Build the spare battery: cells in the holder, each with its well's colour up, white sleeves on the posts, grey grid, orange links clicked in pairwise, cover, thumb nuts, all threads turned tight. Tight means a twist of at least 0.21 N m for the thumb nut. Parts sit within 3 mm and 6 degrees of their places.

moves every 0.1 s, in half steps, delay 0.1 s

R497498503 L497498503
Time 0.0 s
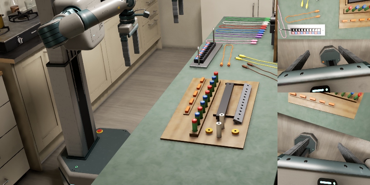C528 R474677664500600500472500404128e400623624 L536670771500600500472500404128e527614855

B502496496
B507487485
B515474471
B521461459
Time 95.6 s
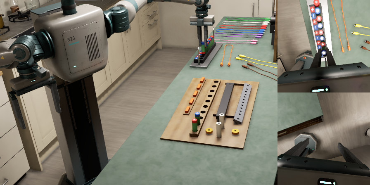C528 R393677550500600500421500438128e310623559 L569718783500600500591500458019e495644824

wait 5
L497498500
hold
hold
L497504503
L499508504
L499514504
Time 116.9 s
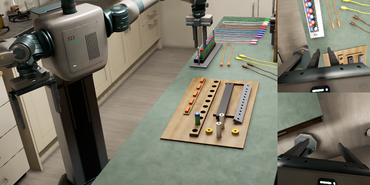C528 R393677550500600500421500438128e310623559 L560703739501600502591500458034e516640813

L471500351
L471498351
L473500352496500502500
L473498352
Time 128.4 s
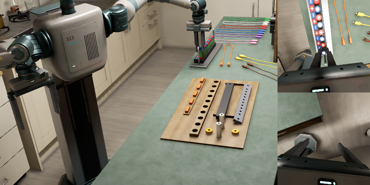C528 R392677549500600500421500438128e310623559 L563722771501600501591500458020e497642823

L499530499499500501500
hold
hold
L497512500
L497500500
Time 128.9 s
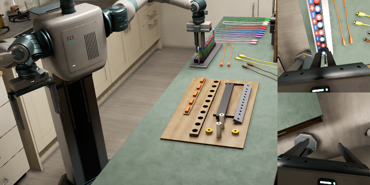C528 R392677549500600500421500438128e310622559 L563722771501600501591500458019e497643823

L499492501
L500488500
L500486500
hold
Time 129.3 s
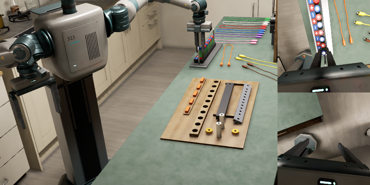C528 R393677550500600500421500438128e310623559 L563722771500600500591500458019e497642823

L496492502
hold
hold
hold
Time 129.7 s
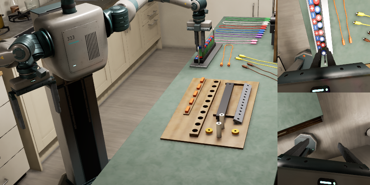C528 R393677550500600500421500438128e310622559 L563721771500600500591500458019e497642823

L499498501504500498500
L500500503507500496500
L500500503508500494500
hold
hold
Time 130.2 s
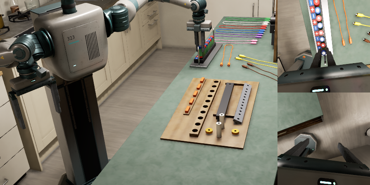C528 R393677550500600500421500438128e310622559 L563721772501600503591500458019e497641823

L497500500500500500500
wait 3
L497500500
L497502500
L499506499
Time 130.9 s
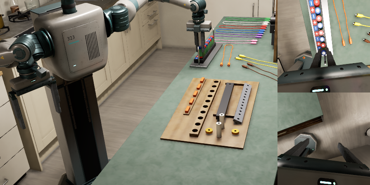C528 R393677550500600500421500438128e310622559 L563721772502600504591500458019e497641823

L499508499
L499510501
L499510501
L499514501e504510498
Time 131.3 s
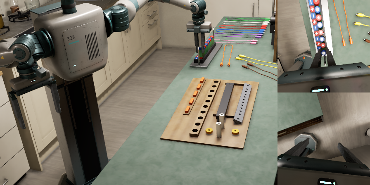C528 R393677550500600500421500438128e310622559 L563722771502600504591500458019e498641823

L499520501
L499522501
L497522500
L497514500
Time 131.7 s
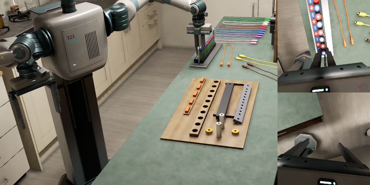C528 R393677550500600500421500438128e310622559 L563725772502600504591500458019e498642823

hold
hold
hold
hold
L499500501500500500515
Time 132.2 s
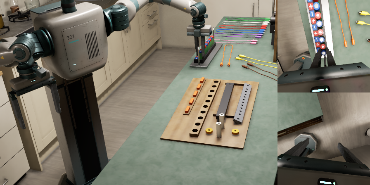C528 R393677550500600500421500438128e310622559 L563727771502600504591500458019e498643822

hold
hold
hold
L497490500
L497476500
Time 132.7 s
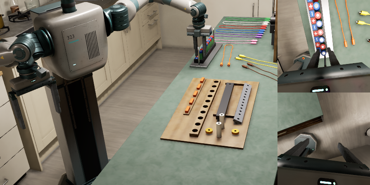C528 R393677550500600500421500438128e310622559 L563728771502600504591500458034e499643822

L499452501
L499426501e492488503
L499406499e492486503
L498396493e496484502
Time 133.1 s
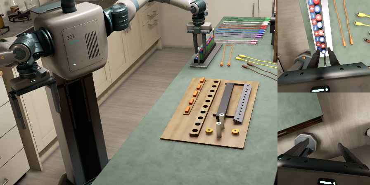C528 R393677550500600500421500438128e310622559 L563722772502600504591500458034e498641823

L497400475e515488493
L496412446
L498432412
L497456384
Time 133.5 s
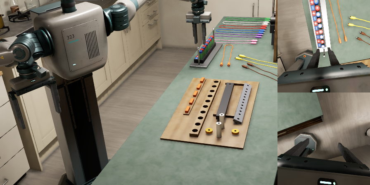C528 R393677550500600500421500438128e310621559 L563706768502600504591500458034e499639822

L497474364e602500445
L495488354499500501500e609510438
L497496350e614512427
L495500349e617512415
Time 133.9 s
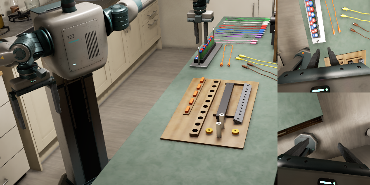C528 R393677549500600500421500438128e310622559 L563701748502600504591500458034e513639815

L495504349e617512407
L495504349497500500500e614518398
L495504349
L495502349
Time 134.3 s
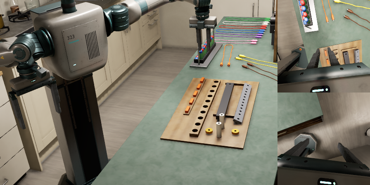C528 R393677549500600500421500438128e310622559 L563701725502600504591500458034e531641801

L495502349497500500500
L497502347
L497504347
L497504347497500500500
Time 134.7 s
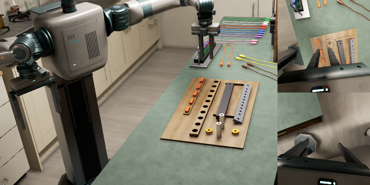C528 R393677549500600500421500438128e310622559 L563702701501600503591500458034e548644782

L495504349
L495504349
L495504349497502500500e548510352
L495502349
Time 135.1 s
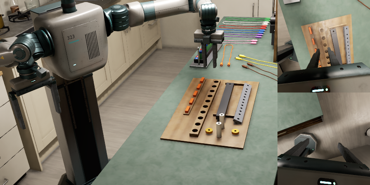C528 R393677549500600500421500438128e310622559 L563703676501600502591500458034e559647759

L495502349497500500500
L495502349
L495504349
L497504350497500500500
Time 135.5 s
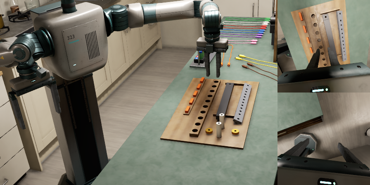C528 R393677549500600500421500438128e309622559 L562704652500600502591500458034e564648735

L497504350
L497506350
L497512350
L498524354
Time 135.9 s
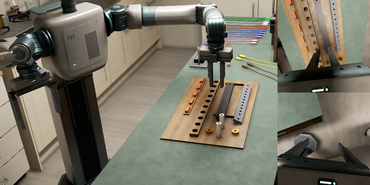C528 R393677549500600500421500438128e309622559 L562705628500600501591501458034e564649712

L499538371
L498554398496500499500
L499560432
L499558463
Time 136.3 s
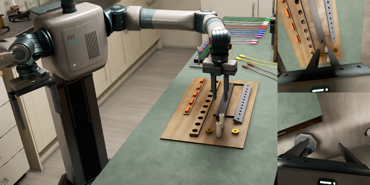C528 R393677549500600500421500438128e309622559 L562710607500600501591501458034e560651691

L501544484
hold
hold
hold
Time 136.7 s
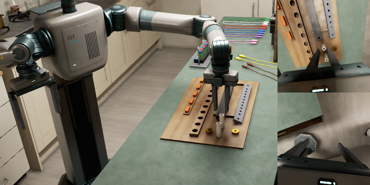C528 R393677549500600500421500438128e309622559 L562718602500600500591500458034e558655687

hold
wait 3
L502498504
hold
L502498504
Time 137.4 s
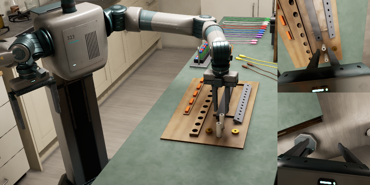C528 R393677549500600500421500438128e309622559 L562718602500600500591500458034e558655687

hold
hold
L502512504
L502526504
L502542504
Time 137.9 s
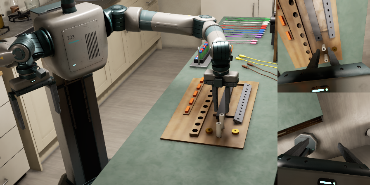C528 R393677549500600500421500438128e309622559 L562719602500600500591500458034e558656687

L502550504
L500548503
L500538503
L500524503
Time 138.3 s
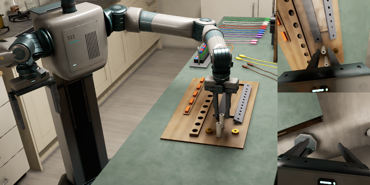C528 R393677549500600500421500438128e309622559 L562726602500600500591500458034e558659688

hold
hold
L499498501500500500465
hold
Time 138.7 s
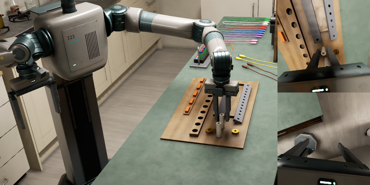C528 R393677549500600500421500438128e309622559 L562729602500600500591500458034e558661688

hold
hold
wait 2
L500484503
L499466504e503476497
